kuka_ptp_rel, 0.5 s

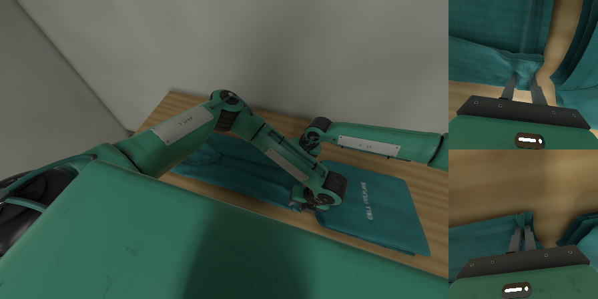R joints 87 38 -114 101 -99 65 -114, 552 -188 16, 0 -1 -100, 0 -100 1, 8. L joints 76 -15 -108 91 78 -79 109, 339 -204 17, -2 5 -100, -1 -100 -5, 32. Torso joints 655. Base. Head 18 57. Camera 121 20 632, 51 17 -84, 31 -95 0

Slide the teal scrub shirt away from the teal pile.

R: GRIP(4.4)
L: PTP_REL {A1 0.09, A2 0.78, A3 -0.16, A4 1.30, A5 -0.59, A6 0.26, A7 0.46}
L: GRIP(23.6)
